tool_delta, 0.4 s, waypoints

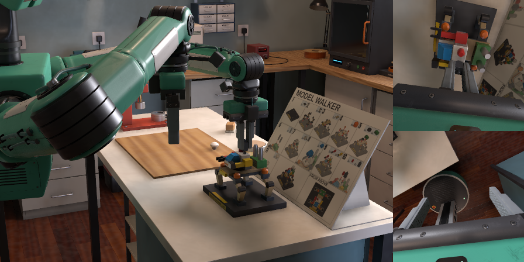R -51 315 1084, 0 100 0, 7 0 -100, 110. L 126 460 1431, 0 100 -1, 92 0 38, 13. Base. Camera 1425, 0 28 96, 100 1 0

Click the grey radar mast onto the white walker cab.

R500500500 L500501509500500500487 B500500500
